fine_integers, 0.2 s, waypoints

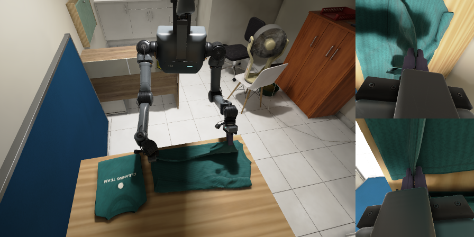R 610 -181 814, -20 -4 -98, 96 20 -21, 7. L 554 314 929, 50 10 -86, 85 17 51, 7. Base. Camera 1166 -19 1838, -67 0 -75, -1 100 1
61009,-18069,81387,-18972,-23270,2425,652,55447,31352,92903,17389,21286,5762,666,0,0,0

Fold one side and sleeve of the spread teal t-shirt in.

60937,-18013,81403,-18977,-23277,2428,399,53305,30881,93913,16688,20411,7036,401,36,2,-4
